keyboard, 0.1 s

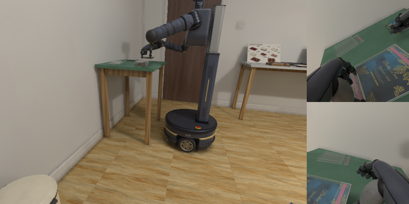R -85 89 1758, -40 81 -43, -91 -32 26, 78, tips 15 0 124, 21 93 126, 4 93 125, -12 94 122, -28 95 107. L -65 104 1590, 0 98 20, 99 3 -14, 41, tips 10 -8 124, 12 -86 125, 6 -44 73, -10 -41 65, -21 -39 59. Base. Camera 956, 1 34 94, 100 -4 0

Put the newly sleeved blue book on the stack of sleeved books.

R> a6 s17 x3 L> a5 s17 x22 thumb 0 2 0 index 0 -3 0 middle 0 0 -2 ring 0 0 -1 little 0 0 -1
